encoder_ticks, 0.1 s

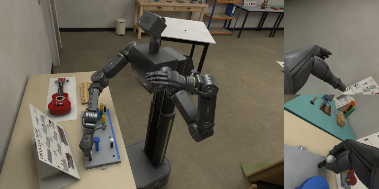R joints 62 -7 -87 55 54 -41 17, 541 190 904, 1 4 -100, 62 79 4, 10, tips 12 28 104, 20 51 105, 5 50 104, -9 36 47, -18 35 43. L joints 0 63 74 120 115 -74 19, 312 383 1431, 56 -64 -53, -66 4 -75, 81, tips 13 10 103, 18 -89 104, 3 -90 105, -11 -90 102, -24 -88 86. Torso joints 821. Base. Camera 732 907 1844, -46 -67 -58, -85 51 9
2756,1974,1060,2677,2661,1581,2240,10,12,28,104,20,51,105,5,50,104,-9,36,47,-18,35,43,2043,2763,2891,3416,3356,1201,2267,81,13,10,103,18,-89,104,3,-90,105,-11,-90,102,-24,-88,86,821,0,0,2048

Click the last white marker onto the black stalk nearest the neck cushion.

2751,1970,1059,2665,2662,1589,2234,0,14,45,98,18,40,101,5,42,101,-9,36,47,-18,34,43,2043,2763,2891,3416,3356,1201,2267,81,13,10,103,18,-89,104,3,-90,105,-11,-90,102,-24,-88,86,821,0,0,2048
